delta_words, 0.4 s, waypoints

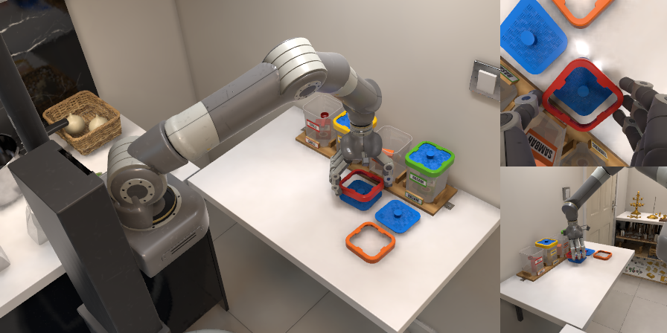R 193 1134 1139, 0 99 -10, -100 1 7, 125, tips 0 -77 176, 30 64 179, 0 72 178, -30 64 178. Camera 1193, -8 67 74, 99 11 0

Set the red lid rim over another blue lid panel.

R left 1 down 13 near 1 tipaway 0 close 15t500504501i500500500m500493501r500499500
